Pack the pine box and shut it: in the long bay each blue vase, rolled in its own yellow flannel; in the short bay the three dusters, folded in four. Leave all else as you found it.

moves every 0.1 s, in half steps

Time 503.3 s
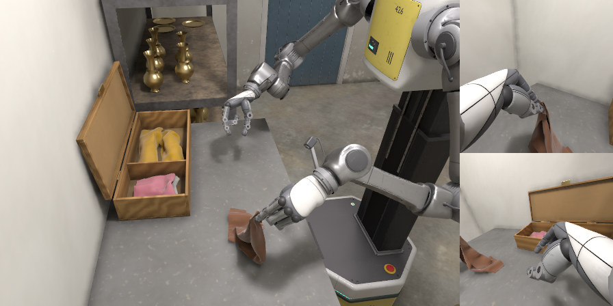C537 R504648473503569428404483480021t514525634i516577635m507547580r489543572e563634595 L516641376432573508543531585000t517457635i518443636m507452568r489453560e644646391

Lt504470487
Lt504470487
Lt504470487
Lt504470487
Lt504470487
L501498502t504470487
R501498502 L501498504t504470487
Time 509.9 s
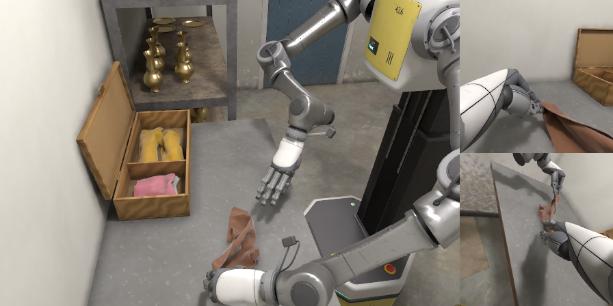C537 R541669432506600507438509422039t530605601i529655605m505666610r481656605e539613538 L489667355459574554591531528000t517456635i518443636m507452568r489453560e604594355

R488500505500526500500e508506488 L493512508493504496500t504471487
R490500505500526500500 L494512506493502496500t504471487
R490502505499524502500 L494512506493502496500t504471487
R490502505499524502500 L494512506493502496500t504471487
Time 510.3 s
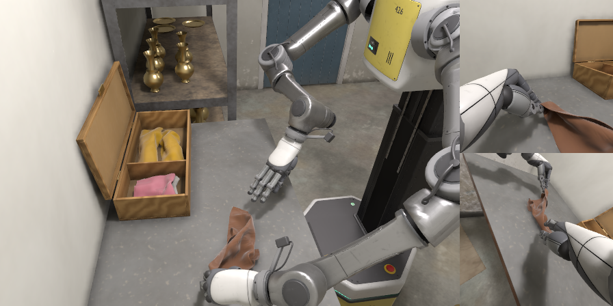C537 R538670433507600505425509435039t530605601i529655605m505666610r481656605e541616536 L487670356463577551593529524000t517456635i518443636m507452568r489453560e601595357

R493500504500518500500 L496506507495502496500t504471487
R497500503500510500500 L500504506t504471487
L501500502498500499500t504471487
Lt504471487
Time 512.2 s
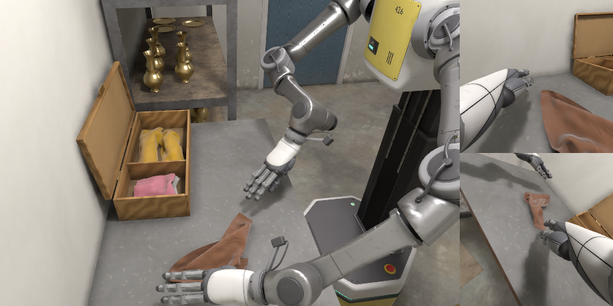C537 R537671433507600505418509443039t530605601i529655605m505666610r481656605e543617535 L486672356464579549593528523038t530396602i529347608m504335611r481345606e599595357

Lm500499499
hold
L505494504498500499500
R500498500 L511492505495500496500
R499500498 L520486508492502493500
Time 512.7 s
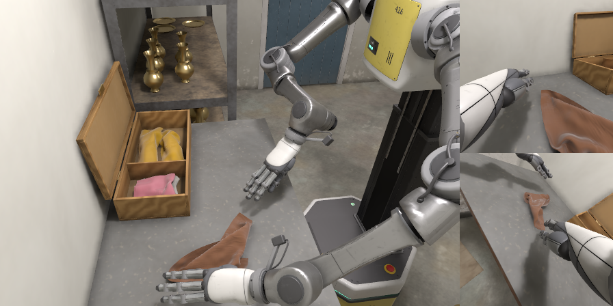C537 R537671433507600505418509443039t530605601i529655605m505666610r481656605e543617535 L486672356465580549594527522039t530396601i529347608m504334610r481344605e600594356

R497502495 L532482512488502490500
R496502493 L542478515483502487500
R496504493 L549478519479504485500
R494506492 L550478521478504483500
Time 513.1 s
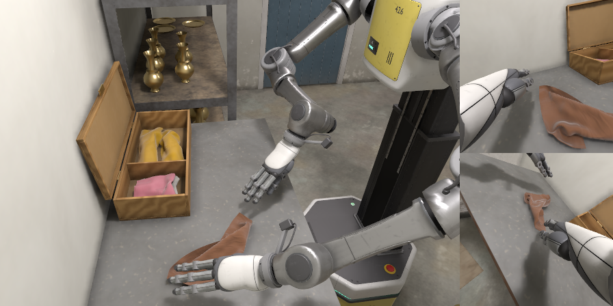C537 R536672431508600505419509443039t530605601i529655605m505666610r481656605e543617533 L495668359474589538596521518039t530396601i529347608m504334610r481344605e607585351

R494506492 L550482521478504483500
R494506492 L550484521478504483500
R496506493 L551488524478504483500
R495508494 L551490524478504483500
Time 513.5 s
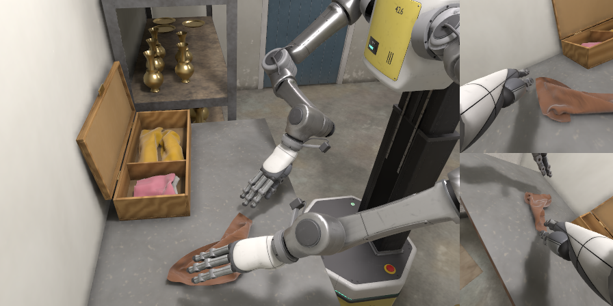C537 R534674429508600505419509443039t530605601i529655605m505666610r481656605e544617531 L505666362486596523599511513039t530396601i529347608m504334610r481344605e613575348

R495508494 L551494524479504481500
R495508494 L549494525479504481500
R495510494 L549496525478504483500
R496510493 L553500526480504483500
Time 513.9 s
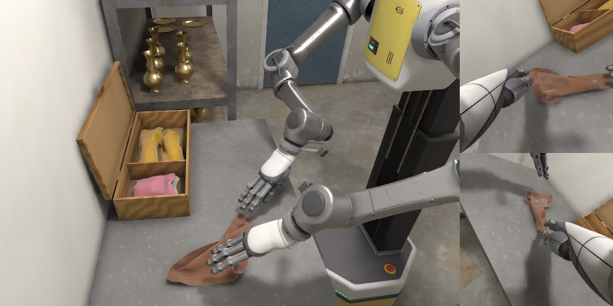C537 R533676428508600505418509443039t530605601i529655605m505666610r481656605e545618529 L515665366498600509599501510039t530396601i529347608m504334610r481344605e614566347

R496510493 L555502527485506487500
R499510496 L558512528492508491500
R498512499 L562526529498510493500
R500512500 L558536528500512494500
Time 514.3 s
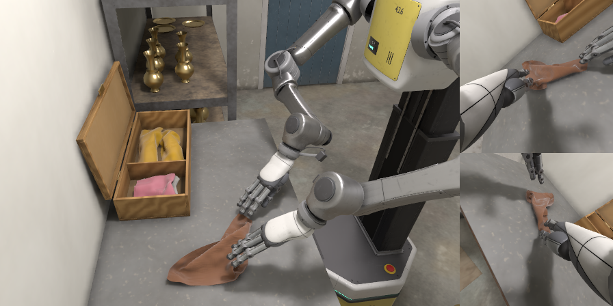C537 R532679426508600505419509443039t530605601i529655605m505666610r481656605e546618528 L529668371506600500600494505039t530396601i529347608m504334610r481344605e618564347

R501512502e500498494 L547544525501512496500
R501512502 L530548518501508496500
R499510502 L514548508
R502506501 L503538505
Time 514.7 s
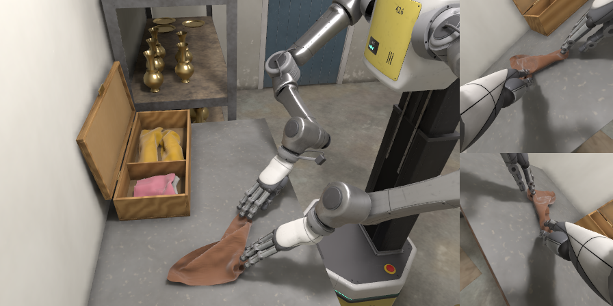C537 R532682426507600505419509443039t530605601i529655605m505666610r481656605e546619528 L536678375509600499600491499039t530396601i529347608m504334610r481344605e619570347

R503504503e495492494 L501526504
Re494488494 L501512502
hold
L502498501
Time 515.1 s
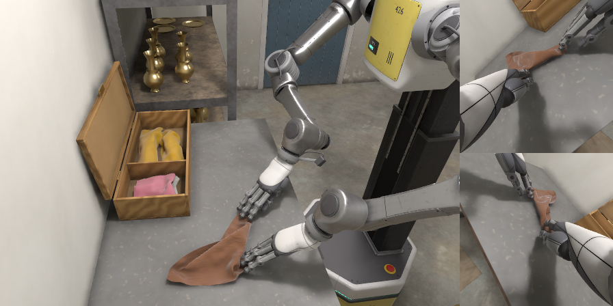C537 R532682426507600505418509443039t530605601i529655605m505666610r481656605e545617527 L535682375509600500600491499039t530396601i529347608m504334610r481344605e619574347

hold
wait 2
R501504502 L503502503
R503508503 L503506503
R503512503 L506508502
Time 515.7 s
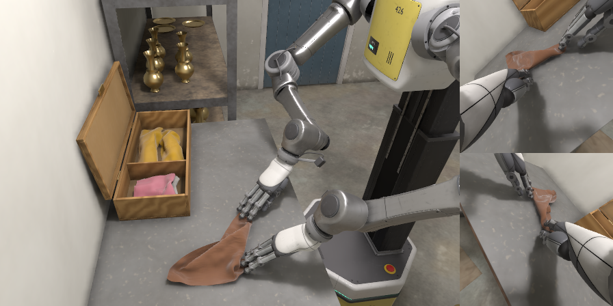C537 R532683426507600505418509443039t530605601i529655605m505666610r481656605e546618527 L536683375509600500600491499039t530396601i529347608m504334610r481344605e619575347

R503512505 L506506502
R503508505
Rm500498502 L503500503
R503500505m500497503 L503502503m500501502
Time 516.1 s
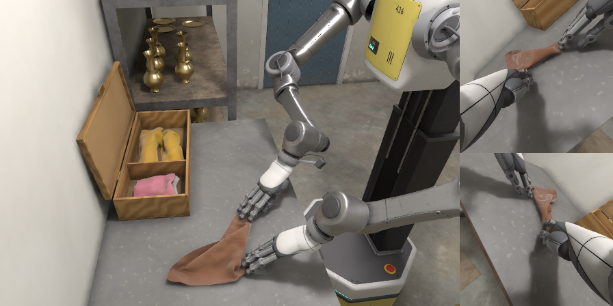C537 R532685426507600504418508443041t530605601i529655605m505668608r481656605e546619528 L536684375509600500600491499039t530396601i529347608m504333609r481344605e619576347

R504500507 L506500502
R505500512m500496504 L512500502m501502503
R507502519502502499500 L516500501
R508502523m499496505 L520498502m501502502
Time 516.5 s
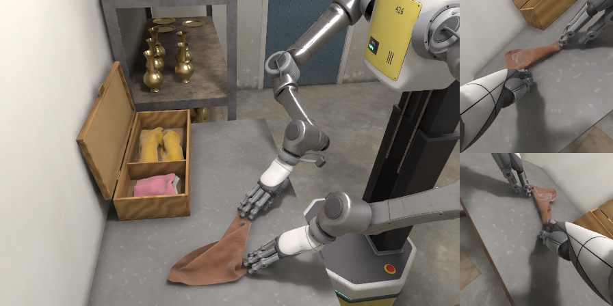C537 R533685428506600505418508443040t530605601i529655605m506667607r481656605e546619530 L538685375508600499600492499040t530396601i529347608m505332608r481344605e621576347

R511500524501504498500m499495506 L522498503
R512500522501504498500 L524500503m500503503
R514502523m499495506 L524500505m500504504
R516504524502504499500 L525500506
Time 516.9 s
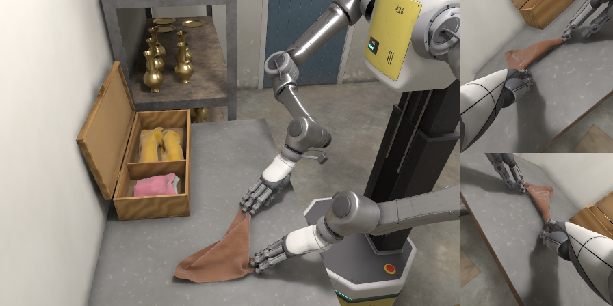C537 R535685433506600504417507444040t530605601i529655605m505667609r481656605e546621534 L543684375508600499600492499039t530396601i529347608m505333609r481344605e624575346

R516502522m499495506 L525502508m500504504
R515502521501504496500 L525502508
R515502521501504496500m499494507 L525500508m500504505
R519502520503504497500 L527500508
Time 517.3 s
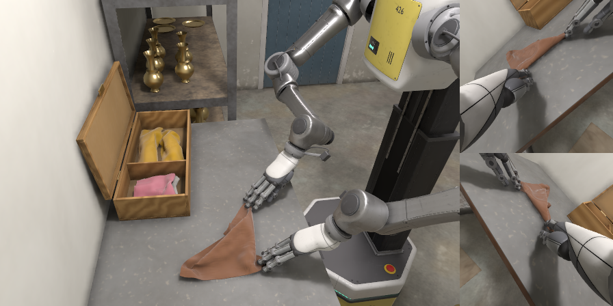C537 R537685436506600504416507446040t530605601i529655605m505667609r481656605e547623537 L547685376508600499600492499039t530396601i529347608m505334609r481344605e628575346

R522502517503504497500 L528502511m500504505
R526502516501504496500m499493507 L528502511
R529504515501506496500m499493507 L529502513m500505505
R531504514m499493507 L529500515
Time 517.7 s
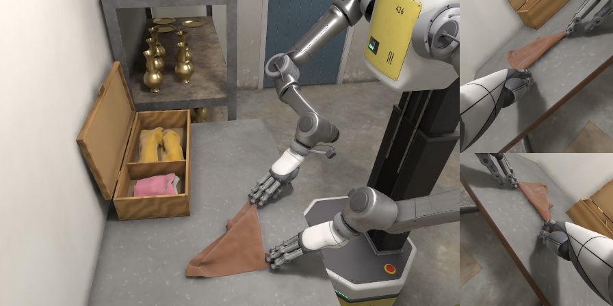C537 R543685440506600503414507449040t530605601i529655605m504666609r481656605e548626539 L553685379508600499600492499039t530396601i529347608m505334609r481344605e631574346

R533502514503504497500 L531502516m500505505
R534502512503504497500m500493508 L531502516m500505505
R534504512503504497500 L530502518
R536504513501504496500 L531502516
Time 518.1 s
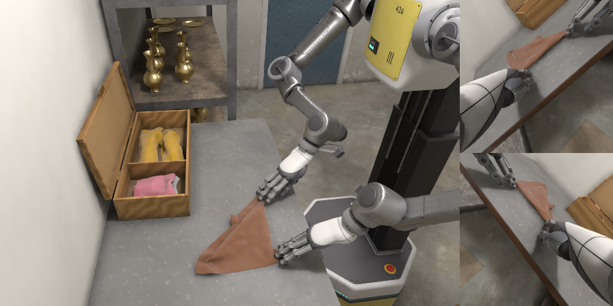C537 R549685442506600504413507452040t530605601i529655605m504666609r481656605e551629540 L558685382508600499600492499039t530396601i529347608m504334609r481344605e635574346

R536502513501506496500 L530502518m501505506
R533502514m501492508 L530502518
R531502514504504495500 L530502518
R531504516 L529502515
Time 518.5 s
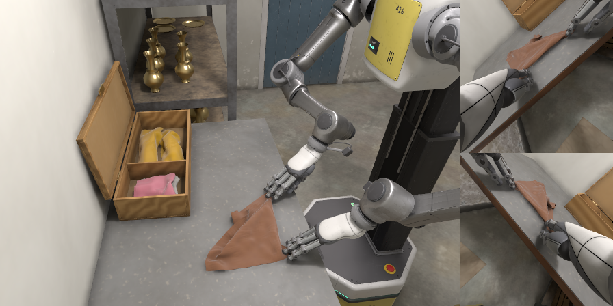C537 R555685444506600503411507455039t530605601i529655605m505665610r481656605e553632541 L564685385507600499600493499039t530396601i529347608m504334610r481344605e638574346

R531504516501504496500 L529502515
R531504516 L530502518
R531502516502504494500 L532502518m501505506
R531502516 L530502518
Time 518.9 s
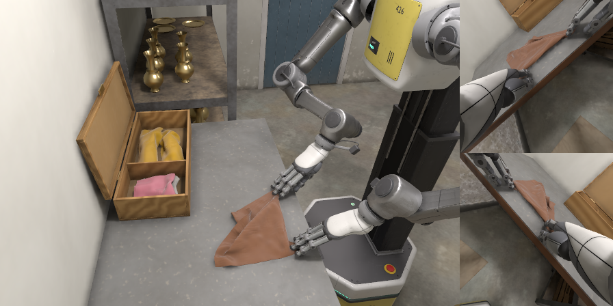C537 R561685446506600503410506457039t530605601i529655605m505665610r481656605e556634542 L569685388507600499600493499039t530396601i529347608m504334610r481344605e641574346

R533504516503502497500 L530502518
R533504516503504497500 L530502518
R531502516m500494507 L530502518m501506506
R529502515502504494500 L528502517
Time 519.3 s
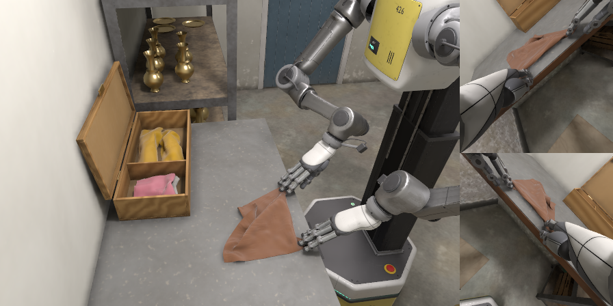C537 R567685450506600503409507459039t530605601i529655605m505665610r481656605e559637543 L576685392507600499600493499039t530396601i529347608m504334610r481344605e644574346

R525504514 L524502516m502506506
R518504510501502496500 L517502512
R512502508 L512502508
R509502505
